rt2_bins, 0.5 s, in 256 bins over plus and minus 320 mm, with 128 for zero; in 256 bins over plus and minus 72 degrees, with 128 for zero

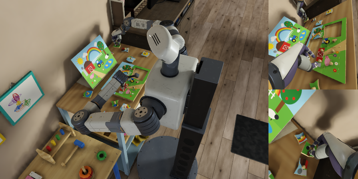R 651 -548 81, 4 0 -100, 98 20 4, 0, tips 15 37 124, 16 59 125, 7 44 65, -10 41 58, -22 41 52. L 400 -145 71, 3 -4 -100, -62 79 -5, 8, tips 15 -30 124, 15 -63 125, 6 -44 72, -10 -40 65, -21 -39 57. Base. Camera -130 685 1108, 31 -59 -74, -91 -42 -5

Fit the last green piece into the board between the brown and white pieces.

0 106 144 128 128 128 190 254 128 128 128 128 128 128 128 128 128 128 129 127 128 128 128 130 163 124 128 128 160 232 128 128 128 128 128 128 128 128 129 128 128 128 128 128 129 128 128 128
